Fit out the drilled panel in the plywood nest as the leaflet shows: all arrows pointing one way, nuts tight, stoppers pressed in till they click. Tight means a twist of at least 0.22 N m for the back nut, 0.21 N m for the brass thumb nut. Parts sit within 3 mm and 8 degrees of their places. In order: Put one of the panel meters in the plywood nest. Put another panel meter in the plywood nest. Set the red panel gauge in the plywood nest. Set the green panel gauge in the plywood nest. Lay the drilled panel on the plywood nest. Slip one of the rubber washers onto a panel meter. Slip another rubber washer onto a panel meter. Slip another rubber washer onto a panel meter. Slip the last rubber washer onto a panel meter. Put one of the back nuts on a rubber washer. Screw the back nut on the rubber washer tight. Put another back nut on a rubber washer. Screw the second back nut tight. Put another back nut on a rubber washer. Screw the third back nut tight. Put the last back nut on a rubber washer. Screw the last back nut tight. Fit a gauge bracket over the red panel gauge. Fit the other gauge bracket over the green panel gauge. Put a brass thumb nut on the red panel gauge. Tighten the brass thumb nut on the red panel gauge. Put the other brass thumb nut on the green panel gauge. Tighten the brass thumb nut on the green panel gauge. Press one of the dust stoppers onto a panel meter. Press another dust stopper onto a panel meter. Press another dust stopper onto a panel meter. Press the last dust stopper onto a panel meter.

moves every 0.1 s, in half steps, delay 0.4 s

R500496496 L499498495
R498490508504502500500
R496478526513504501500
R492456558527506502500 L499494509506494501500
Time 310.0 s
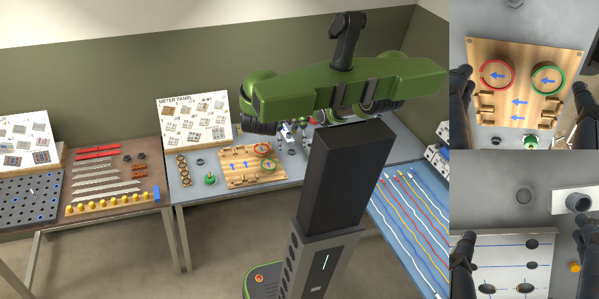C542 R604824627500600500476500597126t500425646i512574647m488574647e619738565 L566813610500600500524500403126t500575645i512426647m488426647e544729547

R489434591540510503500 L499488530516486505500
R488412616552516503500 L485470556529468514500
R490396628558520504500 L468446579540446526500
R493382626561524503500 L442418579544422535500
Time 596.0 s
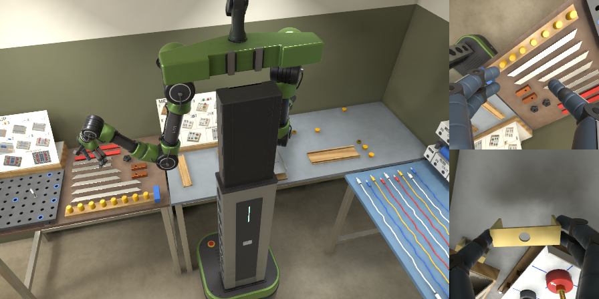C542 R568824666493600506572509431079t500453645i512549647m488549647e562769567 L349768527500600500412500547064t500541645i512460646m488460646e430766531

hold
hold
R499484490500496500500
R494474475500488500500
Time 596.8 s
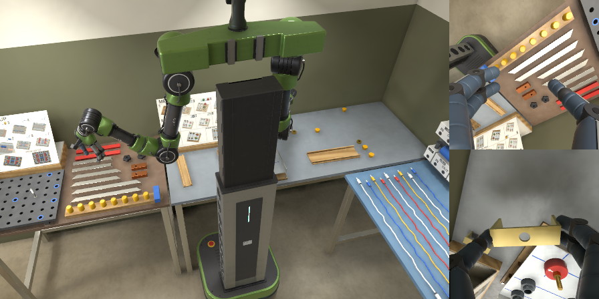C542 R568816665493600506572509431079t500453645i512549647m488549647e562760567 L349761528500600500412500547064t500541645i512460646m488460646e431757531

R451498362499422502500
R450500360499420502500
R452500361499420502500
R452506365499422502500
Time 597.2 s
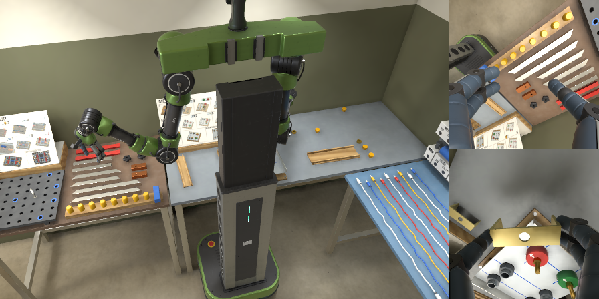C542 R563813652493600504588508454079t500453645i512549647m488549647e560760560 L349761527500600500412500547064t500541645i512460646m488460646e431757531

R461526389499436502500
R473548419499454502500
R485556454497472501500
R494552478
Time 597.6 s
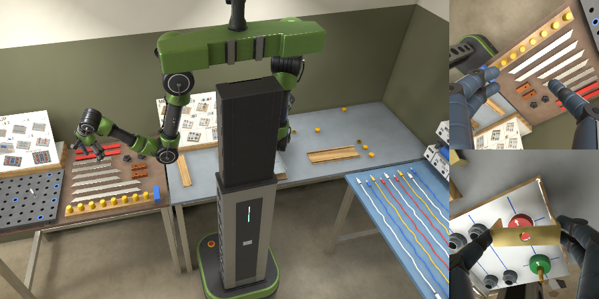C542 R555813630492600501600508495079t500453645i512549647m488549647e556759547 L349761527500600500412500547064t500541645i512460646m488460646e431757531

R500534493
hold
hold
hold
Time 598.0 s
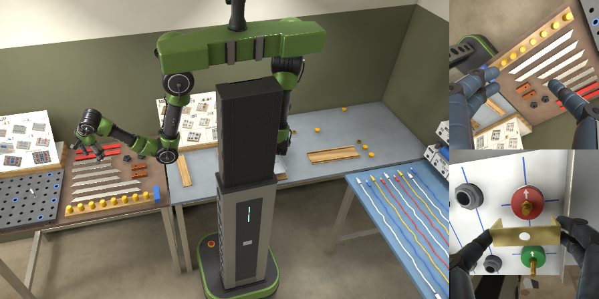C542 R550819617491600499598509520079t500453645i512549647m488549647e555757538 L349761527500600500412500547064t500541645i512460646m488460646e431757531

hold
hold
R501500505502500501500
R501502510504500500500
R500504512506500501500
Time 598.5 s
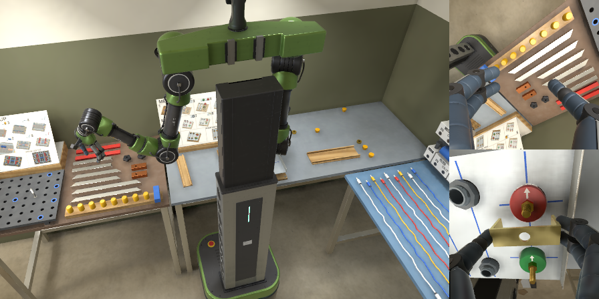C542 R550823617491600498597509521079t500453645i512549647m488549647e556757538 L349761527500600500412500547064t500541645i512460646m488460646e431757531

R500506512506502501500
R500504512506502501500
R501504514507500500500
R501504514507500500500
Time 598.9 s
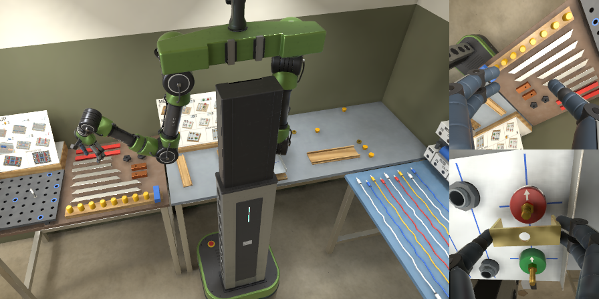C542 R550823618491600499597509521079t500453645i512549647m488549647e556757538 L349761527500600500412500547064t500541645i512460646m488460646e431757531

R501504514509500501500
R500506512
R500506512506500501500
R499508509
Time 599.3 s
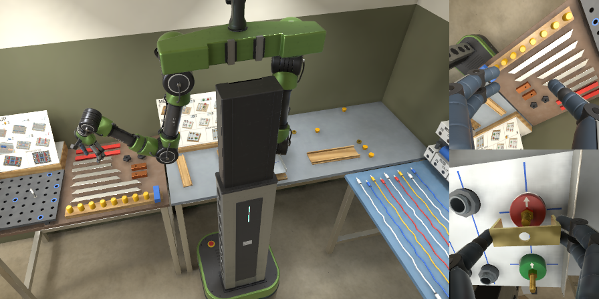C542 R550824620491600503597508521079t500453645i512549647m488549647e556757539 L349761527500600500412500547064t500541645i512460646m488460646e431757531

R501510505
R502512501502500501500
R503514499
R503514499
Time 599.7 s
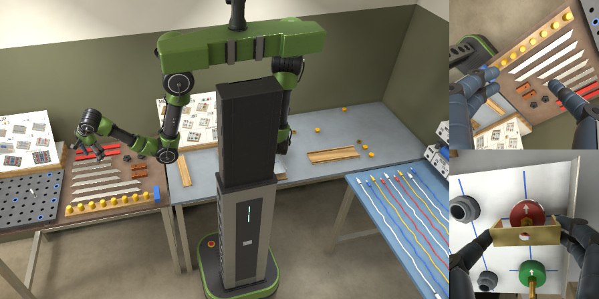C542 R550825622491599506597508521079t500453645i512549647m488549647e556757539 L349761527500600500412500547064t500541645i512460646m488460646e431757531

R501514498
R501514498
R501514498
R503514499
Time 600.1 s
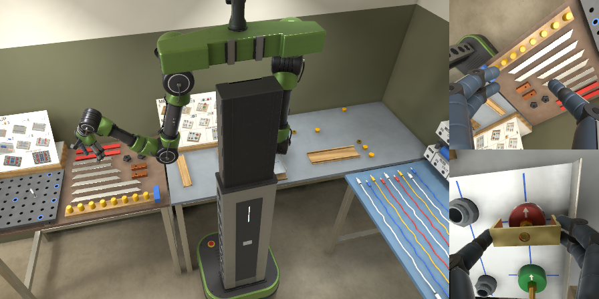C542 R550827623490599507597508521079t500453645i512549647m488549647e556757539 L349761527500600500412500547064t500541645i512460646m488460646e431757531

R503514499
R503514499
R502514501
R502512501
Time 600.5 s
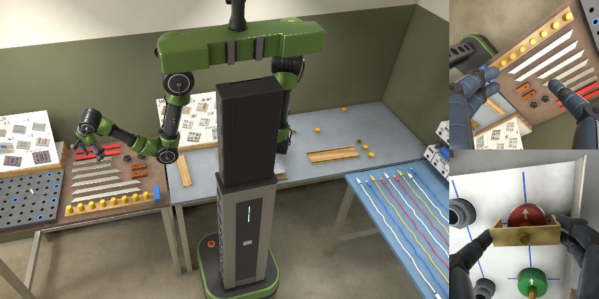C542 R550829623490599507597508521079t500453645i512549647m488549647e556757540 L349761527500600500412500547064t500541645i512460646m488460646e431757531

R502512501
R501514498
R501514498
hold
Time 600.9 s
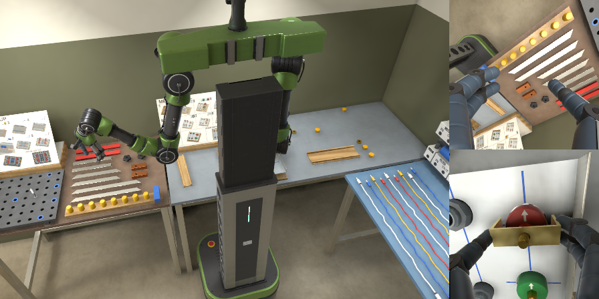C542 R550831623490599507597508521079t500453645i512549647m488549647e556757540 L349761527500600500412500547064t500541645i512460646m488460646e431757531

R503500499
hold
hold
hold
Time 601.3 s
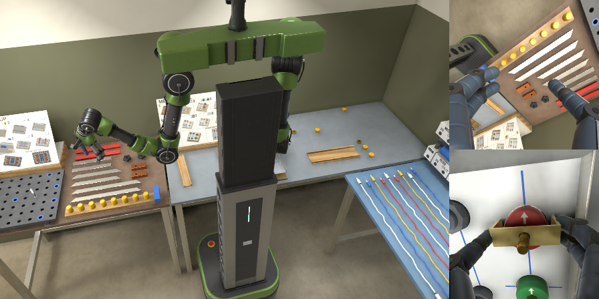C542 R549833623490599507597508522079t500453645i512549647m488549647e556757541 L349761527500600500412500547064t500541645i512460646m488460646e431757531

R501500498
hold
Rt500515499i500487499m500488499
Rt500507500i500494500m500495500
Rt500499500i500501500m500501500
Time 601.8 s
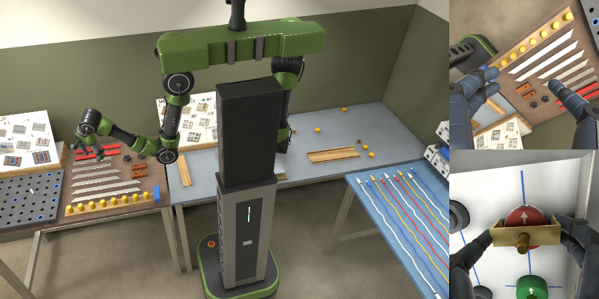C542 R550833623491599507597508522079t500453645i512549647m488549647e556757541 L349761527500600500412500547064t500541645i512460646m488460646e431757531

Rt500498500i500502500m500502500
Rt500497500i500503500m500503500
Rt500496500i500503500m500503500
Rt500489500i500509500m500509500
Ri500506500m500507500
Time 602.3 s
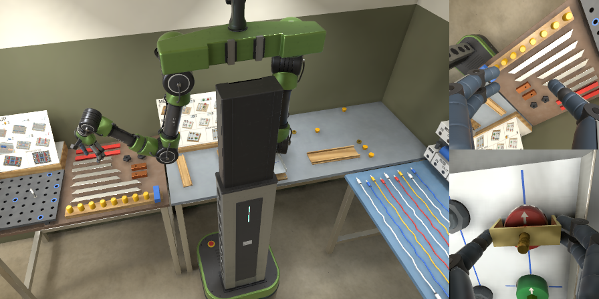C542 R549833623490599507597508522081t500452645i512550646m488550647e556757541 L349761527500600500412500547064t500541645i512460646m488460646e431757531

Ri500504500m500504500
hold
hold
hold
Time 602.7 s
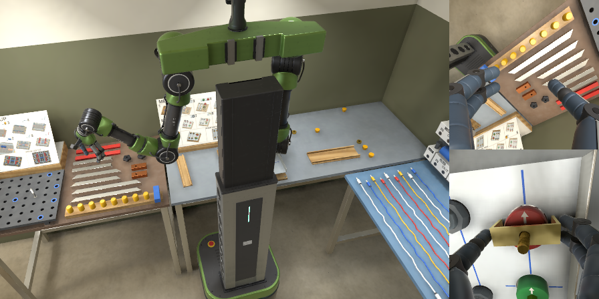C542 R549833623490599507597508521091t500447645i512555647m488555647e556757541 L349761527500600500412500547064t500541645i512460646m488460646e431757531

hold
R503492499
R503480499
R502458504503498499500
R504436514508492498500
R503438539524472495500
R502456568540450491500
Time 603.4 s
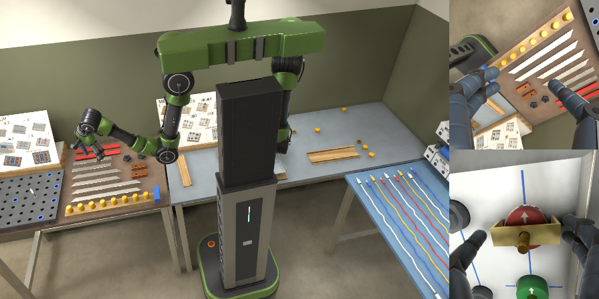C542 R549833623490599507597508522101t500440645i512559647m488559647e556757541 L349761527500600500412500547064t500541645i512460646m488460646e431757531

R495476592556430487500
R489488602564418486500
R479492595565410485500
R471494581565406485500
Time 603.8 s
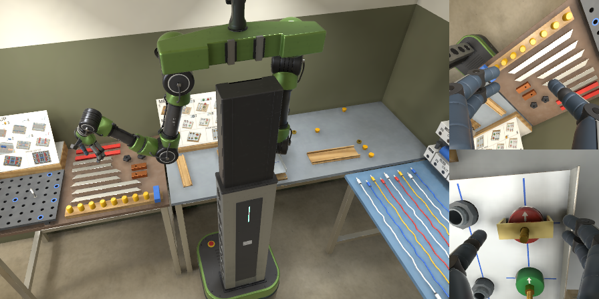C542 R550825625491599511596506526101t500440645i512559647m488559647e556757540 L349761527500600500412500547064t500541645i512460646m488460646e431757531

R462496561563404484500
R457496542563404484500
R455496522558402483500
R453498505557400482500
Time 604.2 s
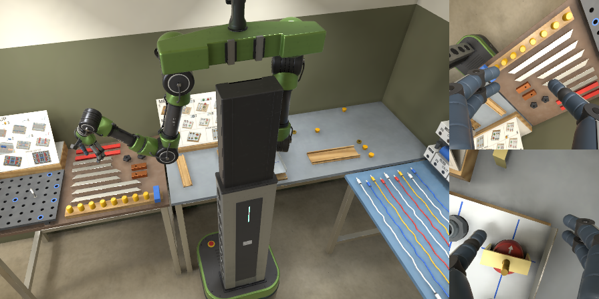C542 R548822641488592538578485561101t500440645i512559647m488559647e558758545 L349761527500600500412500547064t500541645i512460646m488460646e431757531

R456498493555400481500
R459496483553398480500
R465494477550398478500
R469492475549398475500
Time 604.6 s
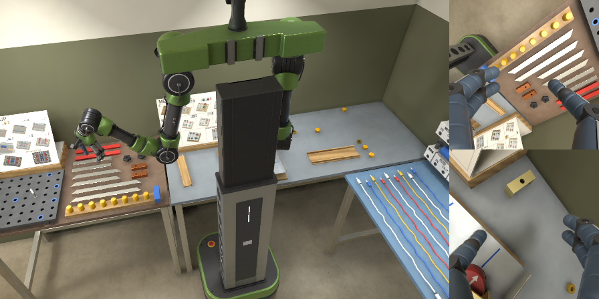C542 R541821650470577556536454581101t500440645i512559647m488559647e560759547 L349761527500600500412500547064t500541645i512460646m488460646e431757531

R475490476547398474500
R480490479546398473500
R489488487545398471500
R494490494544398468500
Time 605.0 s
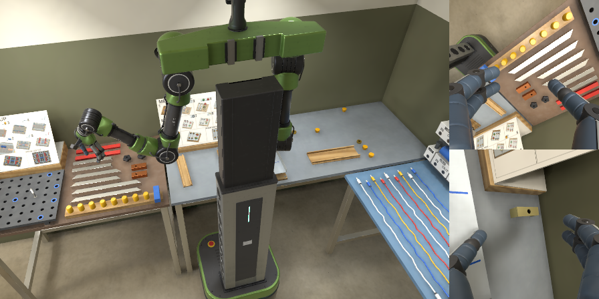C542 R534820648446565554486430570101t500440645i512559647m488559647e560758545 L349761527500600500412500547064t500541645i512460646m488460646e431757531

R499494506544398465500
R503498515541398462500
R506502529539398461500
R507508539539400458500
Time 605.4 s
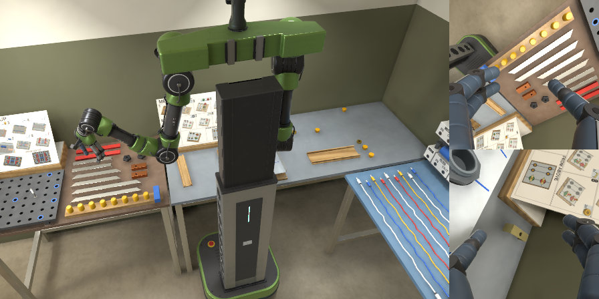C542 R530818645430562535446422530101t500440645i512559647m488559647e561758545 L349761527500600500412500547064t500541645i512460646m488460646e431757531

R504514549537400457500
R501522558536400454500
R491528567536402451500
R483534573536402451500
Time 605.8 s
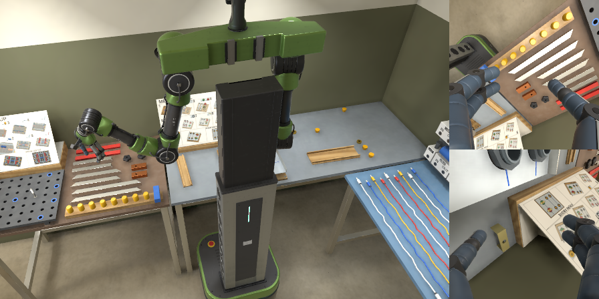C542 R529818646430571510429434476101t500440645i512559647m488559647e561759550 L349761527500600500412500547064t500541645i512460646m488460646e431757531

R472538576537402450500
R461540579536402451500
R453538577535408453500
R448534569531418458500
